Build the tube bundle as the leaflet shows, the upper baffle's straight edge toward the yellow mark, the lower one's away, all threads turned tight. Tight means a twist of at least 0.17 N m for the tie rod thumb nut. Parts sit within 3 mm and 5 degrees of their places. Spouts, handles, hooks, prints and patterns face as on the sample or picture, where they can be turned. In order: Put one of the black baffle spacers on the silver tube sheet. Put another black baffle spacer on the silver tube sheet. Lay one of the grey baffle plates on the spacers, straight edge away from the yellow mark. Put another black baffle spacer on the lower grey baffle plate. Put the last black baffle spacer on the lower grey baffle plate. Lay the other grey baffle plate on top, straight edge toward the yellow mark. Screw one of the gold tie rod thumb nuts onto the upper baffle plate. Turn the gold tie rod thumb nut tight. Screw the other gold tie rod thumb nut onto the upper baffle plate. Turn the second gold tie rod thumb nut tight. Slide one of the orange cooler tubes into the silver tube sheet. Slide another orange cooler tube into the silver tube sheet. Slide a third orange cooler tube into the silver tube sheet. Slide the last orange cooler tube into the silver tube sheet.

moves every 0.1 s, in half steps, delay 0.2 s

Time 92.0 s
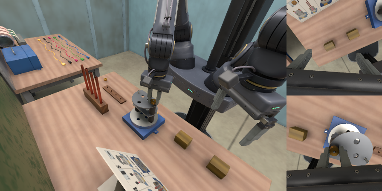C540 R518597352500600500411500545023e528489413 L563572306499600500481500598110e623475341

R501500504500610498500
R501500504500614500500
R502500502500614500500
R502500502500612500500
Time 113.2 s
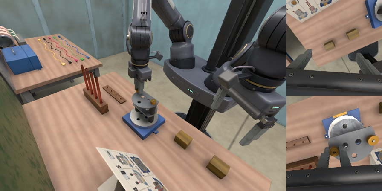C540 R502596369500600500553500415023e503496435 L563572306499600500481500598110e623475341

hold
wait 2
R500498500500546500500
R500498500500592500500
R500498500500610500500
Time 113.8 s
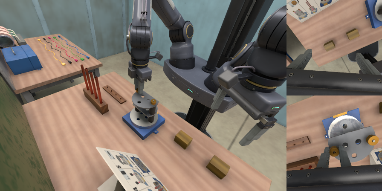C540 R502596369500600500553500415023e503496435 L563572306499600500481500598110e623475341

R500498500500612500500
R500498502500614502500
R500498502500614502500
R502498502500614500500
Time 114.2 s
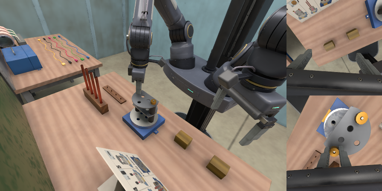C540 R502596369500600500481500402023e508492432 L563572306499600500481500598110e623475341

R502498502500610500500
R502498502500612500500
R502498502500612500500
R502498502500612500500
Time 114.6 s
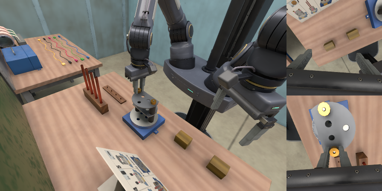C540 R502596368500600500414500449023e514488429 L563572306500600500481500598110e623475341

R504498503500612500500
R504498503500614500500
R504498503500614500500
R504498503500614500500
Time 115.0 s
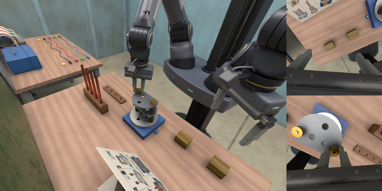C540 R502596368500600500404500529023e521486425 L563572306500600500481500598110e623475341

R504498503500610500500
R504498503500612500500
R506498501500614500500
R506498501500614500500
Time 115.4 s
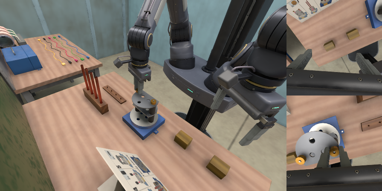C540 R502596369500600500457500591023e529484420 L563572306500600500481500598110e623475341

R506498501500612500500
R506498501500612500500
R504498501500610500500
R504498499500610500500
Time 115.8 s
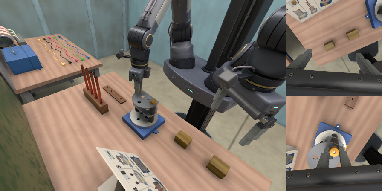C540 R502596369499600500540500592023e537484415 L563572306500600500481500598110e623475341

R504498499498614500500
R504498499498610500500
R504498499500612500500
R504498499498614500500
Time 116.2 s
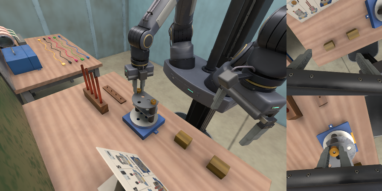C540 R502596369499600500595501532023e545486409 L563572306500600500481500598110e623475341

R502498498498612500500
R502500498500610500500e552534456
R502500498500606500500e570554441
R502498498498566500500e550544457
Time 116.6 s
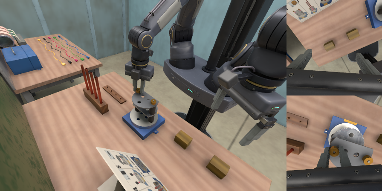C540 R502596369500600500587500451023e554489403 L563572306500600500481500598110e623475341

hold
hold
hold
R502498502500500500500
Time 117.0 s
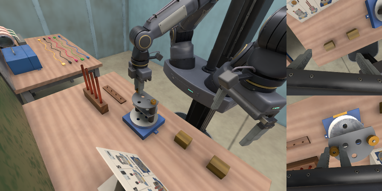C540 R502596369500600500552500415023e564497395 L563572306499600500481500598110e623475341

hold
hold
hold
R502498502500500500500
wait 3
R502498502500500500511
Re503504496
R502498500498498500500e506508493
hold
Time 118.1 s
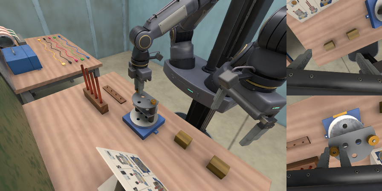C540 R502596369500600500552500415023e564497395 L563572306499600500481500598110e623475341

hold
R500500502
hold
hold
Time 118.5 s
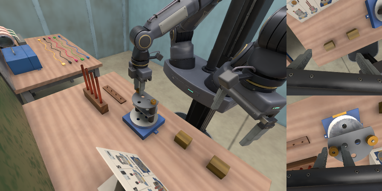C540 R502596369500600500553500415034e565498394 L564572306499600500481500598110e623475341

R502498502500490500500
R502498502500448500500e493494505
R499498504500408500500
R499498504500392500500
R500498502500388500500e456466534
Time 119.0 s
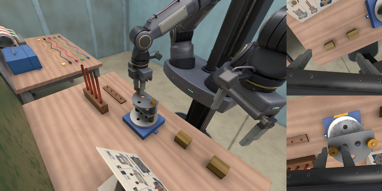C540 R502596368500600500566500425034e564497394 L563572306499600500481500598110e623475341

R502498502500388502500
R502498502500386502500
R502500502500386500500
R500498502500388500500
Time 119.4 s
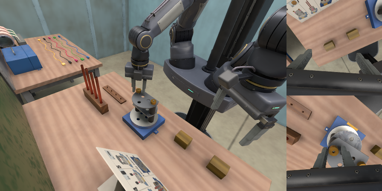C540 R502596369500600500600500496034e556491401 L563572306499600500481500598110e623475341

R499498504500390500500
R501498504500388500500
R502498502500388500500
R502498502500388500500
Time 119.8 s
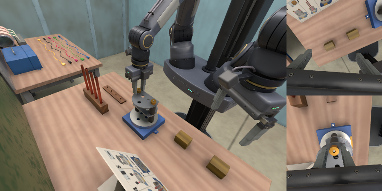C540 R502596369499600500569500572034e547486408 L563572306499600500481500598110e623475341

R500498502500390500500
R500498502500388500500
R500498502500388500500
R502500502500386500500
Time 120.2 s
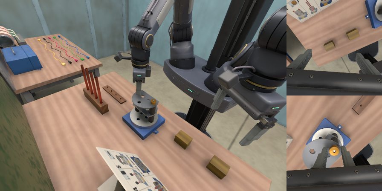C540 R502596369499600500492500600034e538484414 L563572306499600500481500598110e623475341

R502500502500388500500
R501498504500388500500e467504520
R501498504500388500500
R502498502500388500500
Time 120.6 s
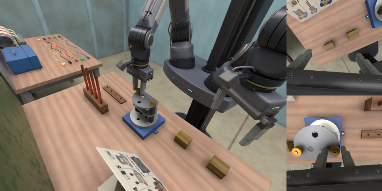C540 R502596368500600500421500561034e530484419 L563572306499600500481500598110e623475341

R500498502500388500500
R500498502500390500500e475508513
R502500502500390500500
R502500502500388500500
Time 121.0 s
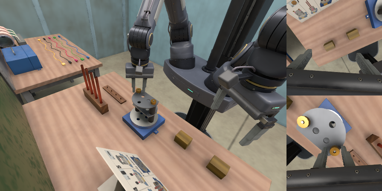C540 R502596369500600500402500482034e522485424 L563572306499600500481500598110e623475341

R502498502500386500500
R500498502500388500500
R502498502500388500500
R502500502500388500500
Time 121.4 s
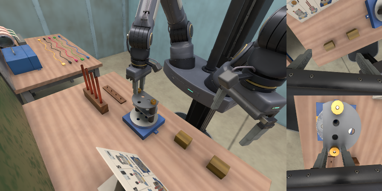C540 R502596369500600500447500415034e516488428 L563572306499600500481500598110e623475341

R502500502500386500500
R500500502498398500500
R500498502498440500500
R502498502500478500500
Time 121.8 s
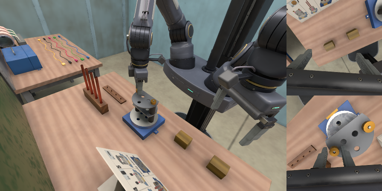C540 R502596369500600500528500404034e509491431 L563572306499600500481500598110e623475341

hold
hold
R502498502500502500467
hold
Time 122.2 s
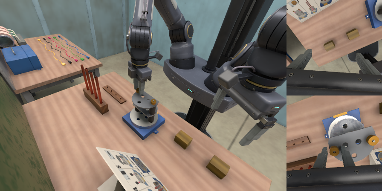C540 R502596369500600500553500415034e507492433 L563572306499600500481500598110e623475341

hold
hold
hold
hold
hold
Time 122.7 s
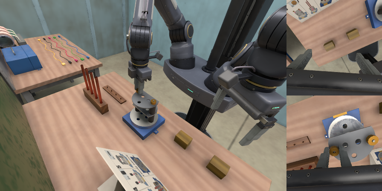C540 R502596369500600500553500415023e507492433 L563572306499600500481500598110e623475341

hold
R500500502500510500500
R500500502500550500500
R500500502500592500500
R500500502500610500500e535482481
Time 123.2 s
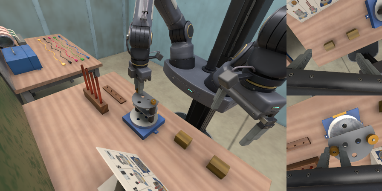C540 R502596369500600500539500408023e508492432 L563572306499600500481500598110e623475341

R500500502500614500500
R500500502500612502500
R500500502500614502500
R502500502500610500500
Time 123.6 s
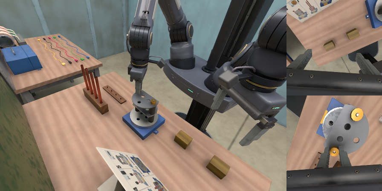C540 R502596369500600500468500405023e514489429 L564572306499600500481500598110e623475341

R501500504500612500500
R501500504500612500500
R501500504500612500500
R501500504500610500500
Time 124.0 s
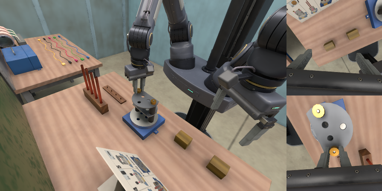C540 R502596368500600500408500461023e521486425 L563572306499600500481500598110e623475341

R503500505500612500500
R503500505500614500500e541496472
R503500505500612500500
R504500503500614500500
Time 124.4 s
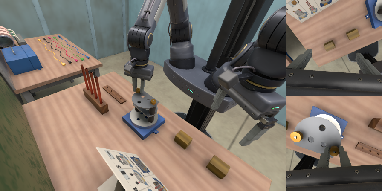C540 R502596368500600499409500541023e528485421 L563572306500600500481500598110e623475341

R504500503500612500500
R504500503500610498500
R505500503500610498500
R505500503500614500500
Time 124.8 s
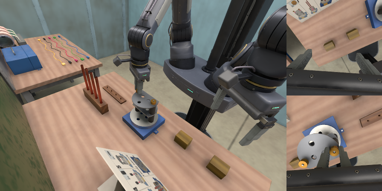C540 R501596369500600500479500598023e538484414 L563572306499600500481500598110e623475341

R506500501500610500500
R504500501500612498500e544514466
R504500501500612498500
R504500501500612500500
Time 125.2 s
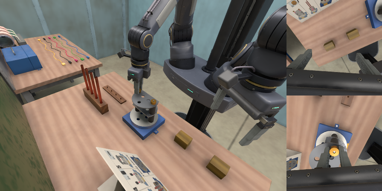C540 R502596369499600500550500586023e544485410 L563572306500600500481500598110e623475341

R504500501500610500500
R504500499500612500500
R504500499500610500500
R504500499498612500500
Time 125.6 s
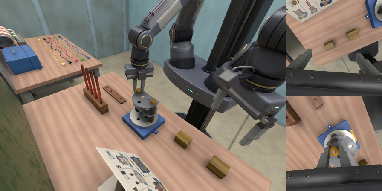C540 R502596369500600500598500520023e554489403 L563572306499600500481500598110e623475341

R502500498498612500500
R502500498500612500500
R502500498500602500500
R502500498498562500500e518522481
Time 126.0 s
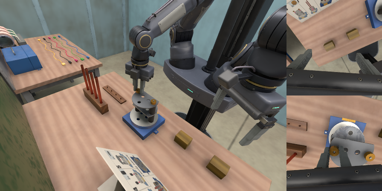C540 R502596369500600500581500441023e561494397 L563572306499600500481500598110e623475341

R502500500498520500500
hold
hold
R502500500498500500511
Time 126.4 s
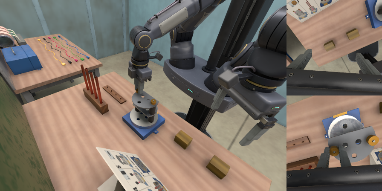C540 R502596369499600500553500415023e566499393 L563572306499600500481500598110e623475341

hold
hold
hold
hold
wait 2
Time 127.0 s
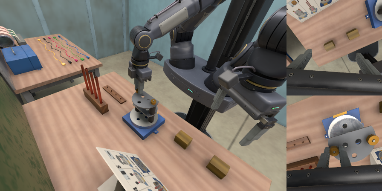C540 R502596369499600500552500414022e566499393 L563572306499600500481500598110e623475341

hold
hold
hold
R500498502500488500500
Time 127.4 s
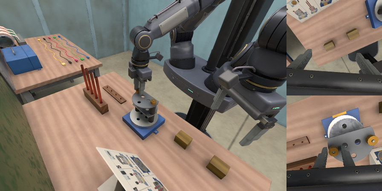C540 R502596369500600499552500415034e566499393 L563572306499600500481500598110e623475341

R500498502500448500500
R500500502500408500500
R502500502500392500500
R501498504500390500500
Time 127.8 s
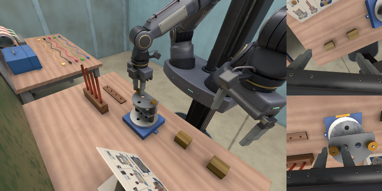C540 R502596369500600500573500431034e564497394 L563572306499600500481500598110e623475341

R501498504500390500500
R502500502500388500500
R500500502500388500500
R500498502500388502500e466484526
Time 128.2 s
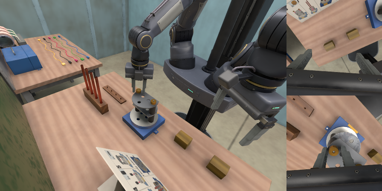C540 R502597369500600500600500507034e556491401 L563572306499600500481500598110e623475341

R500498502500386500500
R502498502500388500500
R501500504498386500500
R501500504500390500500
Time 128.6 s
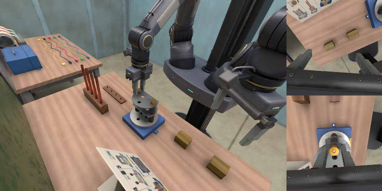C540 R502597369500600500561500579034e549487406 L564572306499600500481500598110e623475341

R500498502500390500500
R500498500500388500500
R502500502500388500500
R501500504500386500500
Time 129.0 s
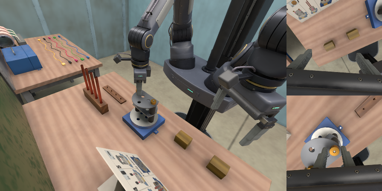C540 R502597369500600500482500598034e539485413 L563572306499600500481500598110e623475341

R501498504500386500500e467500522
R502498502500388500500
R502498502500388500500
R500500502500388500500
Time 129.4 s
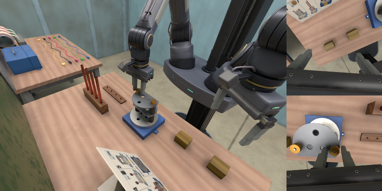C540 R502597369500600500415500553034e531484418 L563572306499600500481500598110e623475341

R500500502500390500500
R500498502500386500500
R502498502500386500500
R502500502500388500500
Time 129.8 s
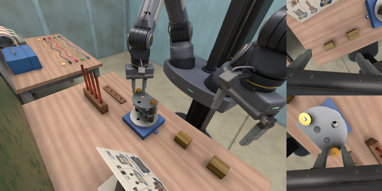C540 R502597369500600500404500472034e523486423 L563572306499600500481500598110e623475341

R502500502500390500500
R502500502500388500500
R502500502500388500500
R500500502500388500500e474514515
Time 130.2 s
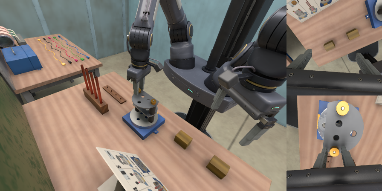C540 R502597369500600500457500410034e516488428 L563572306499600500481500598110e623475341

R500498502500388500500
R502498502500400500500
R502498502500438500500
R502500502
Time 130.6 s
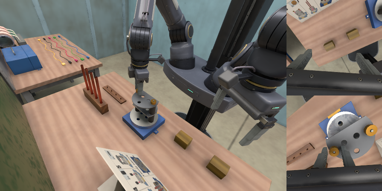C540 R502597369500600500537500407034e510491431 L563572306499600500481500598110e623475341

hold
R502500502498500500500
hold
hold
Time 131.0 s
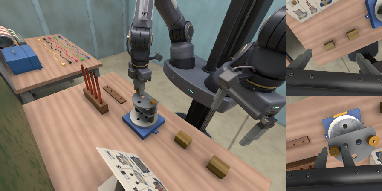C540 R502597369499600500553500415034e508492432 L563572306499600500481500598110e623475341

R500498502500500500467
hold
hold
hold
R502498502
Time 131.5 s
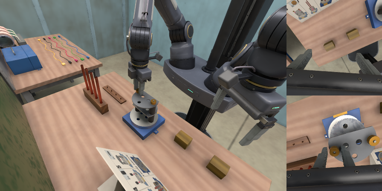C540 R502597369500600499553500415031e508492433 L563572306499600500481500598110e623475341

hold
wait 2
R502498502500512500500
R502498502500552500500
R502498502500590500500
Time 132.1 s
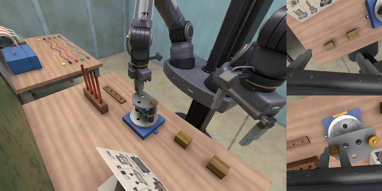C540 R502597369500600499550500413023e508492432 L563572306499600500481500598110e623475341

R502498502500610500500
R502498502500614500500
R502498502500612500500
R502498502500614500500
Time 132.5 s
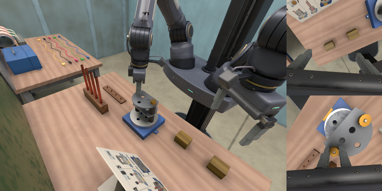C540 R502597369500600500489500401023e512490430 L563572306499600500481500598110e623475341

R502498502500614500500
R502498502500612500500e536488477
R502498502500610500500
R502498502500612500500
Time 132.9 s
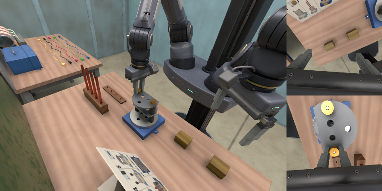C540 R502597369500600500418500442023e518487426 L563572306500600500481500598110e623475341

R502498502498610500500
R502498502498614500500
R504498503500612500500
R504498503500610500500
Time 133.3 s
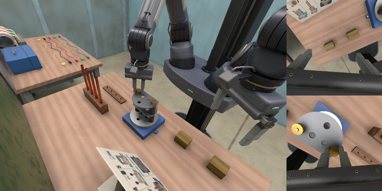C540 R502597369500600500402500522023e526485422 L563572306500600500481500598110e623475341

R504498503500610500500e541500472
R504498503500610500500
R504498503500612500500
R504498503500614500500
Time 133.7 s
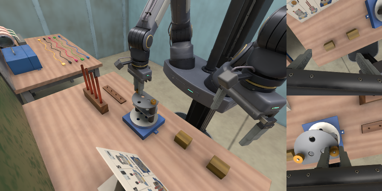C540 R502597369500600500460500591023e536485415 L563572306500600500481500598110e623475341

R504498503500610500500
R504498503500612500500
R504498501500612500500
R504498501500614500500e544516466
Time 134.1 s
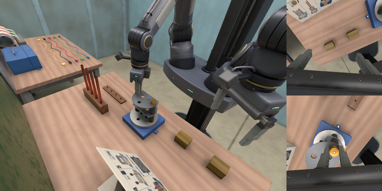C540 R502597369500600500531500595023e542485411 L563572306499600500481500598110e623475341

R504498501498610500500
R504498501498612500500
R504498501500612500500
R504498501500612500500
